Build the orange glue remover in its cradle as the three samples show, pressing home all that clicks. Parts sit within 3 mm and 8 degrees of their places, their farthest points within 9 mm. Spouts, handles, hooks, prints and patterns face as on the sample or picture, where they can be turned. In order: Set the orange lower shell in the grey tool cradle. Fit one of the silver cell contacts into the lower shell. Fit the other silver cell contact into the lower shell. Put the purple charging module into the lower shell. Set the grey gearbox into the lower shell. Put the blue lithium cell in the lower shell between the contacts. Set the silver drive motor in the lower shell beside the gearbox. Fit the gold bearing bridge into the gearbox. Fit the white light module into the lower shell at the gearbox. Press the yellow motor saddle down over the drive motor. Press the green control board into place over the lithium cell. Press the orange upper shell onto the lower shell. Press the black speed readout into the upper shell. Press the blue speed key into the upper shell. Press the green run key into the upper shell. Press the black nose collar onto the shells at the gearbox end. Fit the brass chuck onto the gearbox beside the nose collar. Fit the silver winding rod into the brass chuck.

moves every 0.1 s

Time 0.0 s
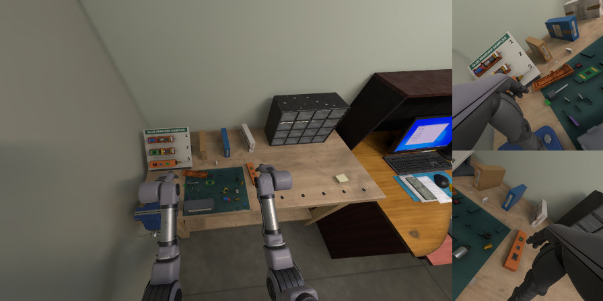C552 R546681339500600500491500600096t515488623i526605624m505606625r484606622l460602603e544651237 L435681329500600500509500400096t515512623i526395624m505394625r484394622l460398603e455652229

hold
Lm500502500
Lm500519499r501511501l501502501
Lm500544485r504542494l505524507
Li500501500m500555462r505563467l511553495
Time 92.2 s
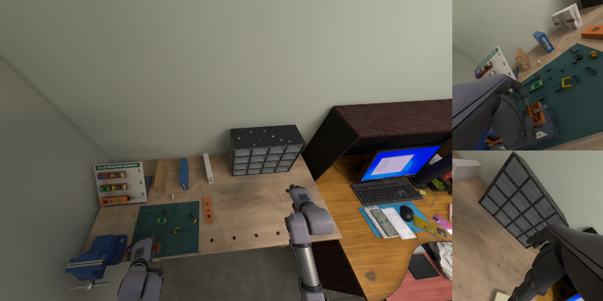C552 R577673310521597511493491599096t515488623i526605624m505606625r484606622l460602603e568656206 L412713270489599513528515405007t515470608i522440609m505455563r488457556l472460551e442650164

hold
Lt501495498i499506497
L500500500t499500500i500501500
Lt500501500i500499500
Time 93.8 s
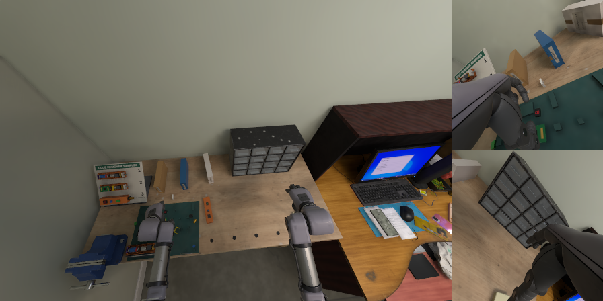C552 R578674311521597511492491599096t515488623i526605624m505606625r484606622l460602603e569657207 L416714310496600504537506407022t516479608i523428609m505457574r489460566l473462559e447657205

L504507557497497497500
L504508555497497497500
L503512551498497498500
L502517534499498499500
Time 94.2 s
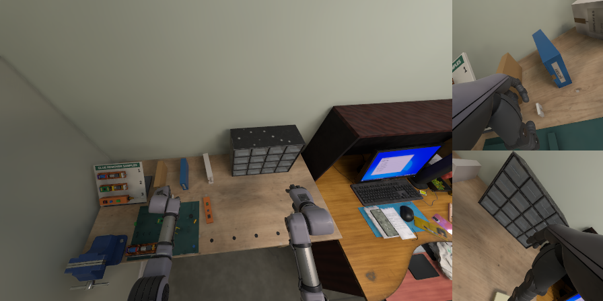C552 R578674311521597511492491599096t515488623i526605624m505606625r484606622l460602603e569657206 L418719333499600500541500409022t516479608i523428609m505457574r489460566l473462559e447649233

L501520515
L500515503
hold
hold
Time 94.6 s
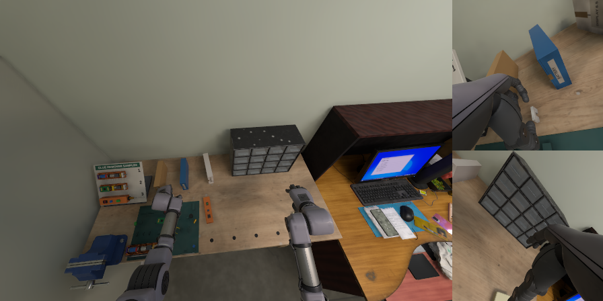C552 R577673310521597511493491599096t515488623i526605624m505606625r484606622l460602603e568656206 L417722336500600500541500409022t516479608i523428609m505457574r489460566l473462559e445644241

hold
hold
L499506502
L499511504
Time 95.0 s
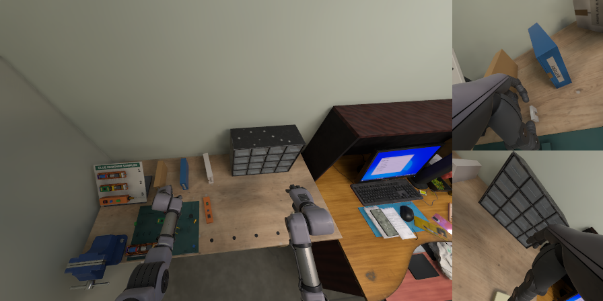C552 R578674311521597511492491599096t515488623i526605624m505606625r484606622l460602603e569657207 L417725336499600500541500409022t516479608i523428609m505457574r489460566l473462559e446644242

L499510503
L500510500
L500506499
hold
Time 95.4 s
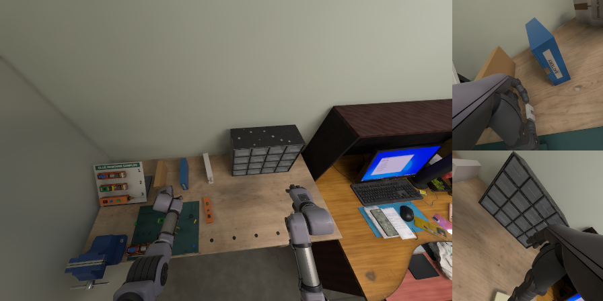C552 R577673310521597511493491599096t515488623i526605624m505606625r484606622l460602603e568656206 L417727337499600500541500409022t516479608i523428609m505457574r489460566l473462559e444640246

hold
L500500500500500499500
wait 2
Lt500499500i500501500
Lt500495500i500505500
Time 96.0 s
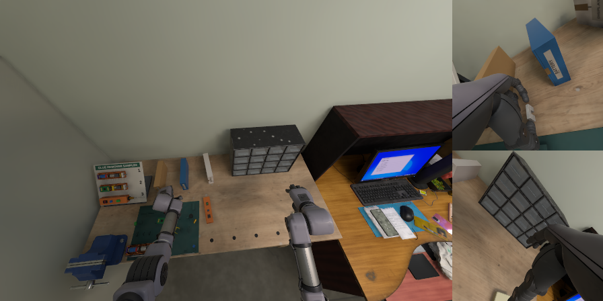C552 R577673310521597510493491599096t515488623i526605624m505606625r484606622l460602603e568656206 L417727337500600500541500409022t516479608i523428609m505457574r489460566l473462559e444640246

hold
Li500505500
Li500505500
Li500505500
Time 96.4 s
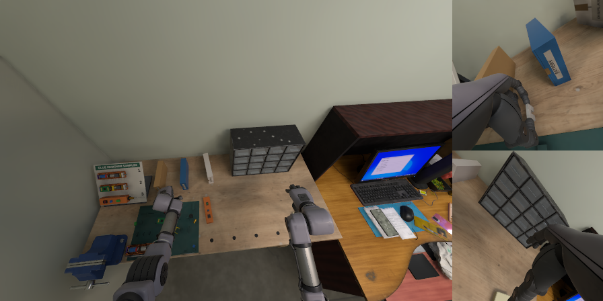C552 R577673310521597510493491599096t515488623i526605624m505606625r484606622l460602603e568656206 L417727337500600500541500409014t516474608i523434609m505457574r489460566l473462559e444640246

Li500500501
Lt500499499i500502498r500500499
Lt501494498i500505497m500500497r500500497l500500498
Lt501492497i499509495
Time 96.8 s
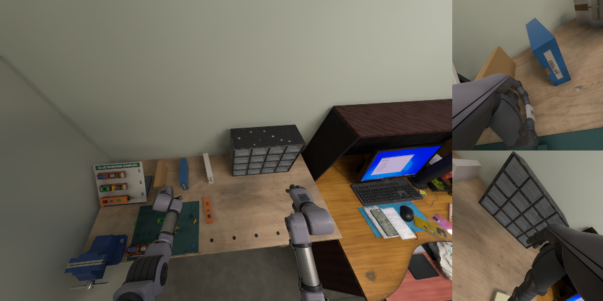C552 R577673310521597510493491599096t515488623i526605624m505606625r484606622l460602603e568656206 L417727337500600500541500409013t516474608i522436609m505457573r489460565l473462559e444640246

Li500508497m500500497r500500497l500500497
Lt501491498i499509497m500500497r500500497
Lm500500497l500500498
Lt501490497i499510496m500500497r500500497l500500498
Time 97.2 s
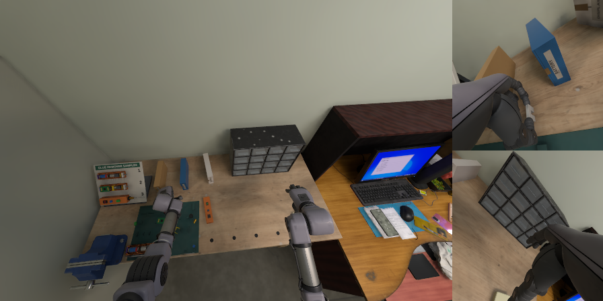C552 R577673310521597511493491599096t515488623i526605624m505606625r484606622l460602603e568656206 L417727337500600500541500409011t515473608i522437609m505457569r489460561l473462556e444640246

Lm500500497l500500498
Lm500500497r500499497l500499498
L500497500
L500493499m500499497r500499498l500499498
